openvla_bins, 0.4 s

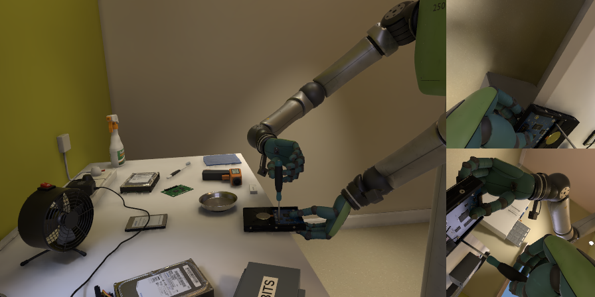R 133 63 715, -37 37 -85, 93 11 -35, 13, tips 15 31 126, 21 59 125, 4 58 124, -12 66 122, -27 70 109. L 182 184 770, -95 3 30, -5 -100 -6, 10, tips 16 -30 126, 22 -57 124, 4 -54 121, -12 -53 120, -28 -62 109. Camera 373, -4 -97 -24

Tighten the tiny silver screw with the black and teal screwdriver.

126 128 128 125 74 115 0 128 128 128 128 128 128 128 128 128 128 128 128 128 128 128 128 128 128 128 128 128 0 128 128 128 128 128 128 128 128 128 128 128 128 128 128 128
